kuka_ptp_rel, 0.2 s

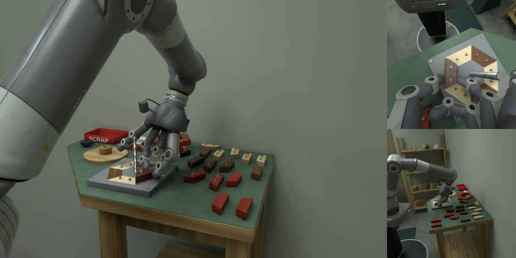R joints 31 29 50 96 -42 106 -91, 484 87 45, -42 8 -90, 19 98 0, 27, tips 0 -30 176, 30 126 155, 0 21 176, -30 -25 119. Torso joints 588. Camera -17 -446 336, 76 60 -25, 62 -78 1

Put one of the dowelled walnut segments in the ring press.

GRIP(38.3)
SET_thumb({thumb_x 0.0, thumb_y -2.9, thumb_z -0.2})
SET_middle({middle_x 0.0, middle_y 1.1, middle_z 0.6})
